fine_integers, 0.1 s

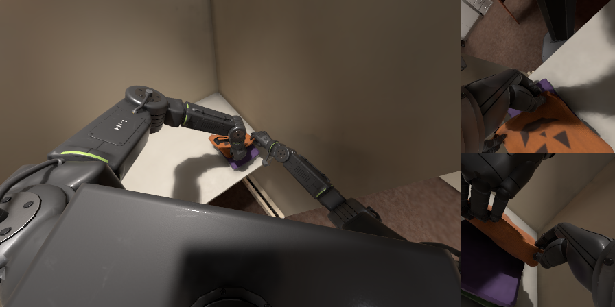R 537 -33 106, 34 34 -88, 62 62 48, 2, tips 9 36 102, 18 49 106, 5 53 107, -11 43 103, -23 44 91. L 446 59 106, 34 34 -88, 62 62 48, 0, tips 17 -39 102, 17 -51 107, 3 -47 106, -11 -42 103, -23 -43 92. Base. Camera 117 10 770, 44 8 -89, 17 -99 0
53697,-3267,10569,11054,26497,6829,187,912,3644,10209,1787,4914,10571,461,5269,10672,-1073,4328,10258,-2279,4369,9149,44579,5884,10633,11040,26503,6799,0,1654,-3865,10234,1659,-5086,10663,343,-4743,10553,-1100,-4200,10293,-2285,-4253,9194,0,0,0

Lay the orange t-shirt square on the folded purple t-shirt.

53001,-4010,9399,11037,26468,6861,0,1806,6710,8240,1629,2668,9475,394,3747,10011,-1071,4297,10181,-2272,4366,9150,43793,5180,9529,11007,26476,6913,0,1849,-6859,8237,1658,-2543,9476,378,-3711,9933,-1021,-4191,10217,-2278,-4248,9194,-1,1,3
